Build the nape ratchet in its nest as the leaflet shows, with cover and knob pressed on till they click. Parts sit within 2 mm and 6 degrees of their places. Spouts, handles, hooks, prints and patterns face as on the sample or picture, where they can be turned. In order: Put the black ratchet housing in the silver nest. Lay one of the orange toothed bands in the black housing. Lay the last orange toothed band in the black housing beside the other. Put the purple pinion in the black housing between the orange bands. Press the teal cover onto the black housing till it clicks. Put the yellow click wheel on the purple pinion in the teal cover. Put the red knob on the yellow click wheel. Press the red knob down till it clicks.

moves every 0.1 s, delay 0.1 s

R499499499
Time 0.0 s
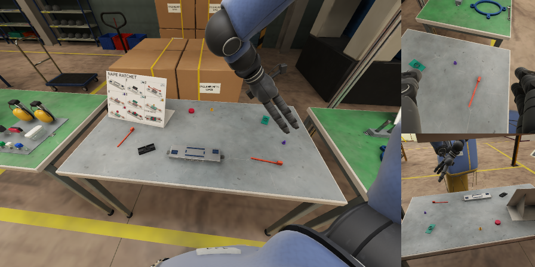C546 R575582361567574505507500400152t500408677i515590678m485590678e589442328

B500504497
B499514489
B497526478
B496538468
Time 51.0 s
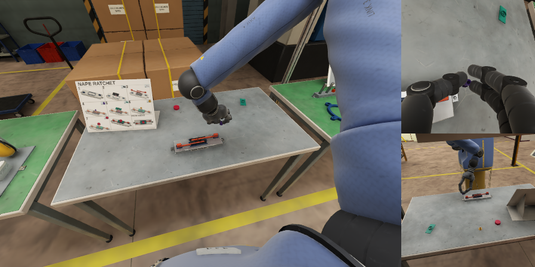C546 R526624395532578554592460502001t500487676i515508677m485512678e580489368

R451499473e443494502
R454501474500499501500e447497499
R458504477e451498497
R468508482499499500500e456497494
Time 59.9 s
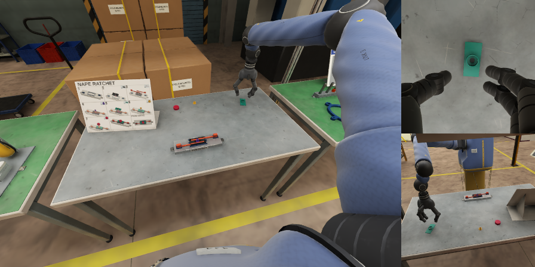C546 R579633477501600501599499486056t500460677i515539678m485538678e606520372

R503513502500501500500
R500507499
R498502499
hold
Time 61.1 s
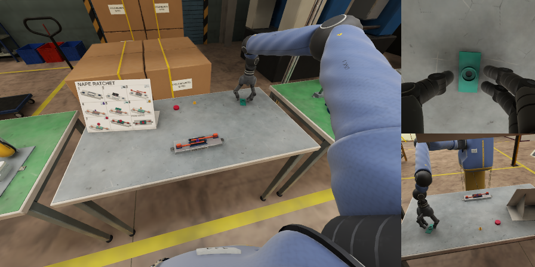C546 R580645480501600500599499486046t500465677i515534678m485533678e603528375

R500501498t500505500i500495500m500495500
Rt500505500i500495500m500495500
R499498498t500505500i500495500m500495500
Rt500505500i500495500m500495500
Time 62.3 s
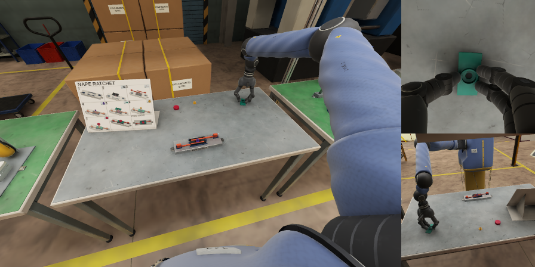C546 R580647480501600500599499486024t500476676i515523678m485523678e603529375

hold
hold
R500493499
R499485498
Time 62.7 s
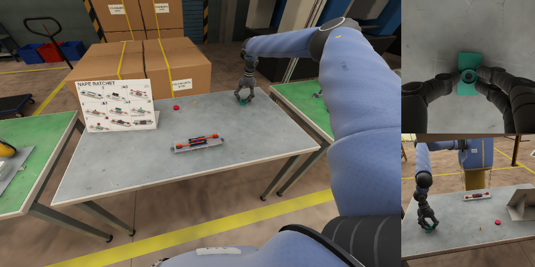C546 R580647480501600500599499486024t500476676i515523678m485523678e603529375

R497473496500501500500
R494463492500503500500t500506499i500496499m500496499
R487460482499505500500
R479463473499507500500t500507498i500495499m500494499
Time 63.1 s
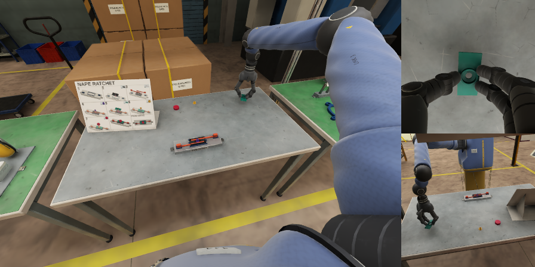C546 R578634477501600500598499483024t500477676i515523678m485523678e605523373

R472475465499509500500m500494498
R468488460499511500500
R466496458498513500500e512496493
R466498458498514500500e507497496
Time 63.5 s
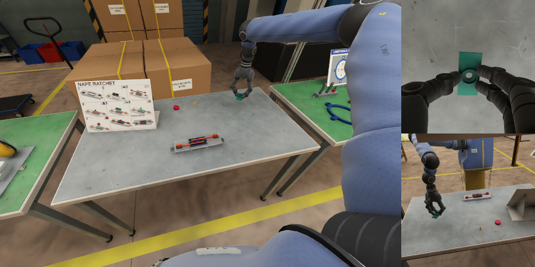C546 R566626462501600500595499468024t500477676i515524678m485523678e614516368

R465499457498515500500e503492496
R465499456498516500500e502493497
R466498456498517500500e502499499
R466499456498517499500e501501500
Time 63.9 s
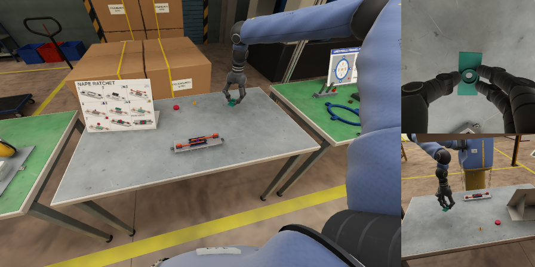C546 R553625446501600498586498450024t500477676i515524678m485523678e617511364

R466500457498517500500e495493500
R465500458498517500500e493493501
R465499457498516499500e494500503
R465499457498516499500e494503504
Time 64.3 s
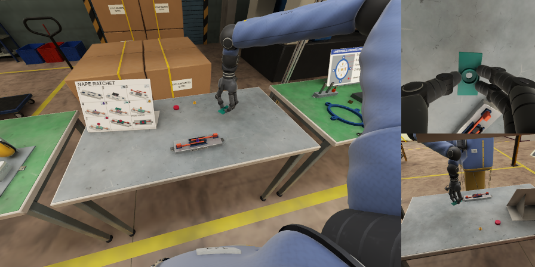C546 R538626428501600496571497429024t500477676i515524678m485523678e617508364

R466499457498517500500e492501504
R466499458498516500500e486491503
R465499457498516499500e484490504
R465499457499515499500e485497506
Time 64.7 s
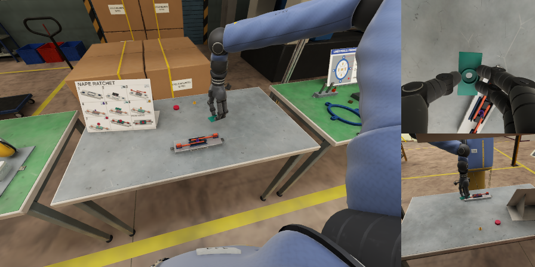C546 R521626407501600494549494413024t500477676i515524678m485523678e613506364

R465499457499513500500e485502507
R466500458498511500500e484504508
R468502460498509500500e482504508
R471504465499508500500e484506508
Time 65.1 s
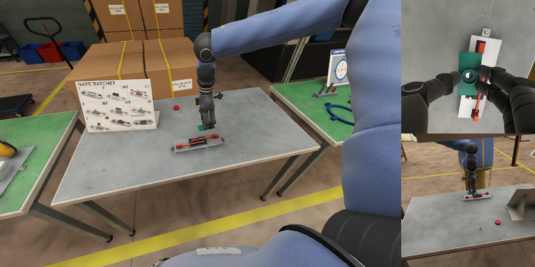C546 R509626392501600493533493406023t500477676i515524678m485523678e606504367

R478509473499506500500
R485512481499503500500
R492510490
R497507495
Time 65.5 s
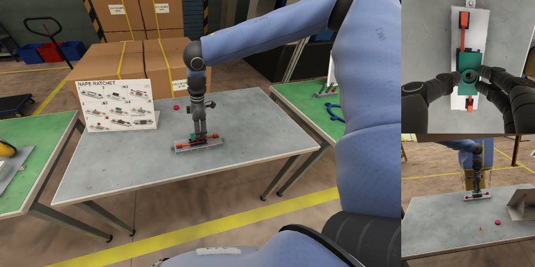C546 R499630379501600492524492403023t500477676i515524678m485523678e599507371

R499504498
hold
R499500499
hold
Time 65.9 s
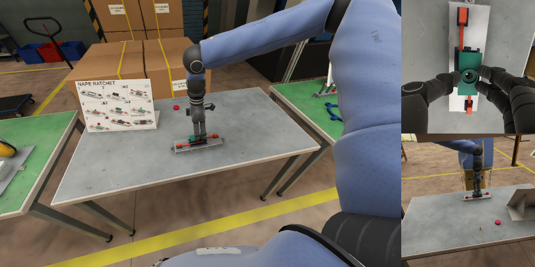C546 R498632379501600492524492403023t500477676i515524678m485523678e598508372

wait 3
R500499499
hold
R500499499
hold
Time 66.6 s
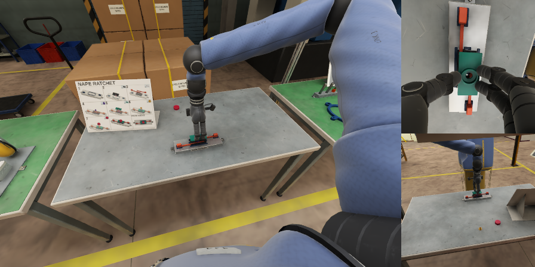C546 R499633379500600492524492403023t500477676i515524678m485523678e599509372

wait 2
R499499499499500499500
R497499501496500499500
R496499502494500499500
R497499503495500499500
